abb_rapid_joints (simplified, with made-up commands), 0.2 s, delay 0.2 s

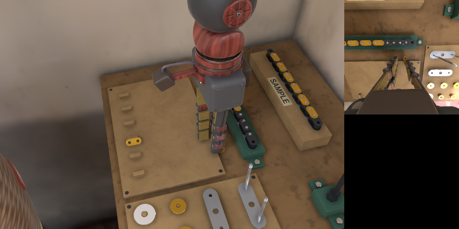R joints 18 24 41 94 0 21 6, 509 -156 791, 0 0 -100, -40 -92 0, 23. Torso joints 245. Base. Camera 249 -407 1281, 37 53 -76, 78 -62 -6
MoveAbsJ [18.1,23.7,40.6,94.3,-0.4,21.1,6.0], v10, fine, tool0;
g_MoveTo 22.9;
Set_torso [245.3];
Set_base [0.0,0.0,0.0];

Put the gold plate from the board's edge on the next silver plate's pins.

MoveAbsJ [19.8,22.9,40.0,94.6,0.2,22.4,5.5], v40, fine, tool0;
